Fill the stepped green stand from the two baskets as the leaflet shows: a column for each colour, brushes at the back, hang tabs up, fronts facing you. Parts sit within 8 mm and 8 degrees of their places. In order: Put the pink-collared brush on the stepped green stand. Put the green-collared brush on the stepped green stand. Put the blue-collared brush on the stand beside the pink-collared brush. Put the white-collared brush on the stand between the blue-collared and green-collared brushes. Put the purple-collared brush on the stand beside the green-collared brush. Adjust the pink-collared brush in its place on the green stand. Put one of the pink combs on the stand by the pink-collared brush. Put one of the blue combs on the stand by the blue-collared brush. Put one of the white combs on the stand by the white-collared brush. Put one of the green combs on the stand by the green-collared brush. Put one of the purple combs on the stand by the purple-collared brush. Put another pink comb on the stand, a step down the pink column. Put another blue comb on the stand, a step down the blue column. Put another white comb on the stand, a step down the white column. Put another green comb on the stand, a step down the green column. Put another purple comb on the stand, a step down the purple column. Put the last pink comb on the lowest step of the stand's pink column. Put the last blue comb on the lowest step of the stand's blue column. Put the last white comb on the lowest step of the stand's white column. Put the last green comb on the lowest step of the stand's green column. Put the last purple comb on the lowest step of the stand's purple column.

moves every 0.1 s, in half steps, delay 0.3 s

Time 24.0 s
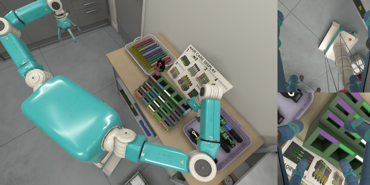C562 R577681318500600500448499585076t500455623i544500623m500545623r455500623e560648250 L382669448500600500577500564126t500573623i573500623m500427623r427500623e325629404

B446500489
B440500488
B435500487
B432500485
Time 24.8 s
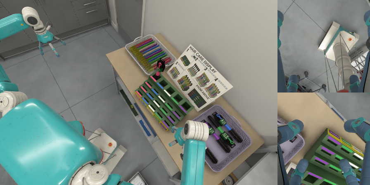C562 R552681276500600501451499587076t500455623i544500623m500545623r455500623e533648208 L362669413501600500579500561126t500573623i573500623m500427623r427500623e303629372

B438500482
B442500482
B448500482
B456500482
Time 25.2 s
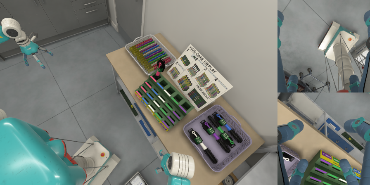C562 R535681248500600501453499588076t500455623i544500623m500545623r455500623e514648182 L347669390501600500581500559126t500573623i573500623m500427623r427500623e288629351

B464500483
B472500485
B481500486
hold
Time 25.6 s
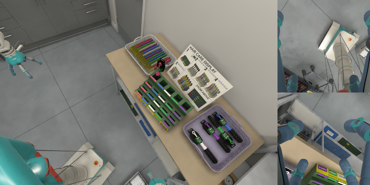C562 R521681227500600501455499589076t500455623i544500623m500545623r455500623e498648161 L337668373501600500582499557126t500573623i573500623m500427623r427500623e277629335

hold
hold
hold
hold
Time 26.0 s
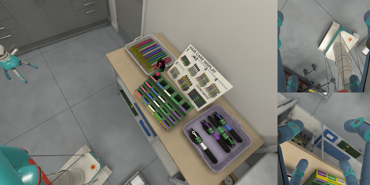C562 R515681217500600501457499590076t500455623i544500623m500545623r455500623e492648152 L334668367501600500583499555126t500573623i573500623m500427623r427500623e274629331

hold
hold
B500500500
B504500494
